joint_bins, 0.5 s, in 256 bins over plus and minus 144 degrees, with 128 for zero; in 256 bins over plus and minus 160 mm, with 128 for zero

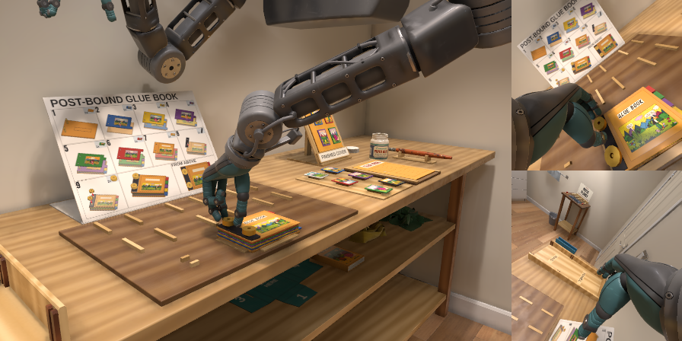R joints 33 23 -14 126 23 -114 26, 506 -214 432, 0 0 -100, 100 0 0, 96, tips 15 -12 123, 21 106 124, 4 106 125, -13 107 122. L joints 53 39 -98 95 85 -34 -48, 380 53 57, 0 1 -100, 7 100 1, 34, tips 15 -23 124, 23 -72 126, 6 -71 125, -10 -40 66. Torso joints 595. Base. Camera 883 596 333, -71 -67 -24, -69 73 0

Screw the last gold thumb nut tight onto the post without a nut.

128 128 128 128 128 128 128 255 128 128 128 128 128 128 128 128 128 128 128 128 107 130 146 137 78 121 185 90 128 128 128 128 128 128 128 128 128 128 128 128 128 128 128 128
